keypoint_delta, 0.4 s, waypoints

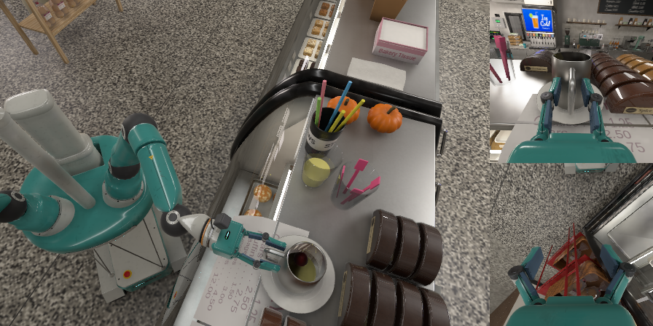R -581 843 -48, 0 100 0, 90 0 43, 96. L 82 615 144, 94 -1 -33, -33 0 -94, 36. Camera 1912, 2 85 52, 100 -3 0

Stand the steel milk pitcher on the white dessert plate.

R500499500499501501499501501 L455494516501501504498501496
